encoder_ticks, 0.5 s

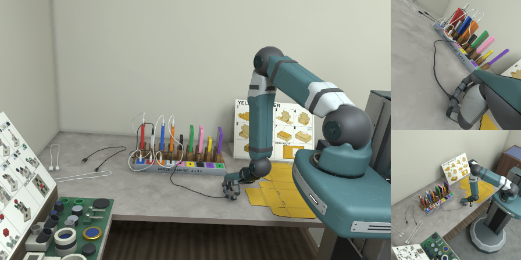R joints 65 66 128 -54 4, 245 -357 -2, 6 -3 -100, 37 -93 5, 1, tips 19 34 107, 19 54 109, 7 45 63. Torso joints 767. Base. Camera 515 740 707, -9 -93 -37, -99 6 10
2789,2801,3501,1434,2094,1,19,34,107,19,54,109,7,45,63,767,0,0,2048

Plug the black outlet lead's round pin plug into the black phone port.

2770,2803,3500,1421,1867,0,18,39,103,21,46,105,7,45,63,767,0,0,2048
